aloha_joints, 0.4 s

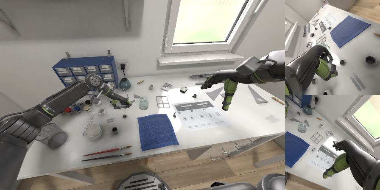R joints 71 88 -29 135 -87 94 -134, 328 -328 249, 0 0 -100, 100 0 0, 96, tips 15 -12 123, 21 106 124, 4 106 125, -13 107 122, -28 104 102. L joints 71 32 -67 91 96 -73 -39, 476 47 63, 1 1 -100, 3 100 1, 11, tips 17 -28 106, 18 -64 108, 7 -43 69, -10 -41 62, -21 -40 56. Torso joints 276. Base. Camera 103 -14 501, 73 -11 -68, -15 -99 0
[1.247, 0.559, -1.176, 1.585, 1.677, -1.270, -0.682, 0.11, 0.017, -0.028, 0.106, 0.018, -0.064, 0.108, 0.007, -0.043, 0.069, -0.010, -0.041, 0.062, -0.021, -0.040, 0.056, 1.233, 1.544, -0.502, 2.351, -1.525, 1.648, -2.345, 1.00, 0.015, -0.012, 0.123, 0.021, 0.106, 0.124, 0.004, 0.106, 0.125, -0.013, 0.107, 0.122, -0.028, 0.104, 0.102, 0.276, 0.000, 0.000, 0.000]

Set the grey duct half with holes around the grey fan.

[1.236, 0.552, -1.179, 1.569, 1.685, -1.277, -0.717, 0.09, 0.018, -0.029, 0.105, 0.018, -0.062, 0.107, 0.007, -0.043, 0.070, -0.010, -0.041, 0.062, -0.021, -0.040, 0.056, 1.233, 1.544, -0.501, 2.352, -1.524, 1.648, -2.345, 1.00, 0.015, -0.012, 0.123, 0.021, 0.106, 0.124, 0.004, 0.106, 0.125, -0.013, 0.107, 0.122, -0.028, 0.104, 0.102, 0.276, 0.000, 0.000, 0.000]
